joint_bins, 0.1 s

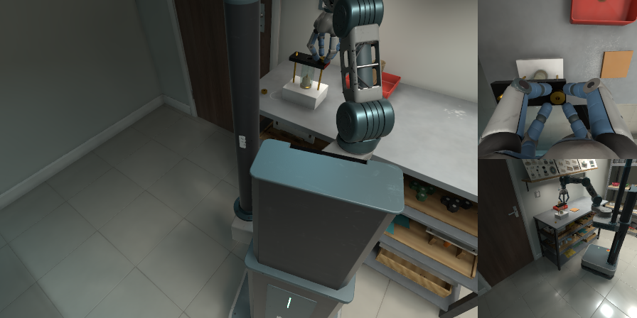R joints 28 -59 28 62 56 90 128, 587 83 1074, -1 -1 -100, -89 -46 1, 36, tips 0 -28 157, 28 0 157, 0 28 157, -28 0 158. Torso joints 576. Base. Camera -452 12 1564, 63 28 -73, 36 -93 -5

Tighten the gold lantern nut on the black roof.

131 127 126 131 106 127 104 58 128 128 128 128 128 128 128 128 128 128 128 128 128 128 128 128
